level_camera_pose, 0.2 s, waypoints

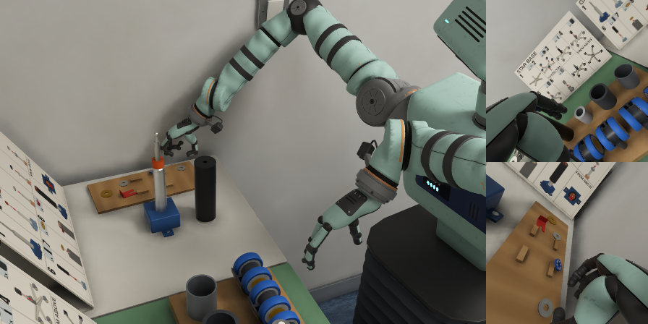R -144 826 1235, 0 100 -1, -100 0 -6, 20, tips 13 17 90, 14 62 92, 5 37 62. L 162 618 666, 0 100 0, 87 0 50, 81, tips 13 10 103, 18 -89 104, 3 -89 105. Base. Camera 873, 2 56 83, 100 -3 0
R464706559500600499400500494020t500500500i500500500m500500500 L541654417500600500587500550081t500500500i500500500m500500500 B500500500

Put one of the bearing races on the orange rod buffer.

R464706559500600500400500495020 L541654416
